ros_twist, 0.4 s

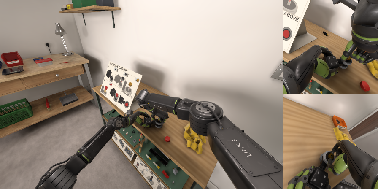R 586 -126 43, 0 1 -100, 2 -100 -1, 7, tips 16 32 106, 18 63 108, 6 44 65, -10 41 58, -22 40 52. L 595 -55 29, -7 -83 -56, -99 11 -3, 45, tips 20 -17 124, 25 -78 125, 8 -77 125, -10 -43 56, -22 -41 51. Base. Camera 109 -1 573, 83 -2 -56, -3 -100 0

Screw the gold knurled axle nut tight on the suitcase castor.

right_twist: {linear: {x: 0.004, y: -0.003, z: -0.001}, angular: {x: 0.00, y: -0.03, z: 1.63}}
right_gripper: {position: 0.010}
right_thumb: {thumb_x: -0.001, thumb_y: -0.002, thumb_z: -0.001}
right_index: {index_x: -0.002, index_y: 0.003, index_z: 0.000}
right_middle: {middle_x: 0.000, middle_y: 0.000, middle_z: 0.000}
right_ring: {ring_x: 0.000, ring_y: 0.000, ring_z: 0.000}
right_little: {little_x: 0.000, little_y: 0.000, little_z: 0.000}
left_twist: {linear: {x: 0.000, y: 0.000, z: 0.000}, angular: {x: 0.00, y: 0.00, z: 0.00}}
left_gripper: {position: 0.030}
left_thumb: {thumb_x: 0.000, thumb_y: 0.000, thumb_z: 0.000}
left_index: {index_x: 0.000, index_y: 0.000, index_z: 0.000}
left_middle: {middle_x: 0.000, middle_y: 0.000, middle_z: 0.000}
left_ring: {ring_x: 0.000, ring_y: 0.000, ring_z: 0.000}
left_little: {little_x: 0.000, little_y: 0.000, little_z: 0.000}
cmd_vel: {linear: {x: 0.000, y: 0.000}, angular: {z: 0.000}}
